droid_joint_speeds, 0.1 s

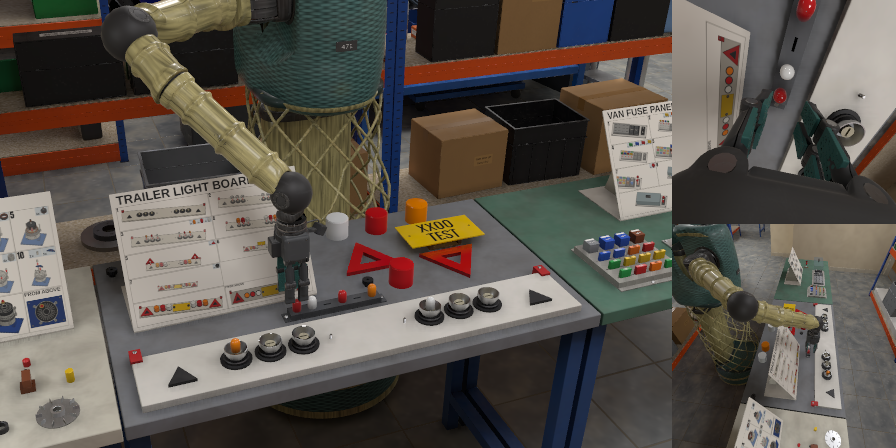R joints 100 48 49 94 -86 -56 -46, 761 -346 83, 1 -1 -100, 100 -2 1, 40. Torso joints 813. Base. Camera 2150 -791 1058, -81 32 -49, 36 93 1

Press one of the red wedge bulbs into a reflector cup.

[0.00, -0.02, -0.03, 0.06, -0.04, 0.03, 0.09, 0.64, -0.001, 0.000, 0.000, 0.00]
